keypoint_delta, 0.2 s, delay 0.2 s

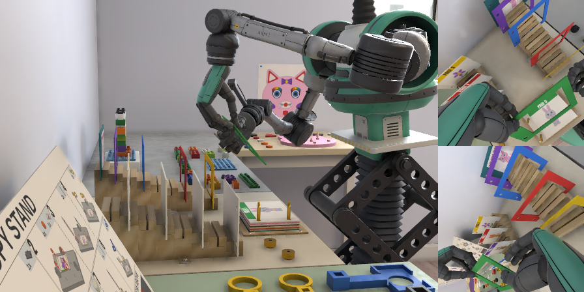R 40 185 1271, 7 -9 -99, -76 64 -11, 15, tips 15 32 124, 21 62 126, 4 62 125, -13 63 122, -28 64 110. L 29 149 1128, 56 82 13, 82 -57 3, 0, tips 15 -40 124, 21 -53 125, 4 -52 125, -12 -51 122, -28 -50 109. Base. Camera 391, 0 17 98, 100 -1 0

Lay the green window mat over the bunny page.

R501498480491508499511491502t500506500i500492500m500493500r501494499l500491500 L500500500500500500500500500t501486495i499509497m500503498r500501500l500500500 B500500500
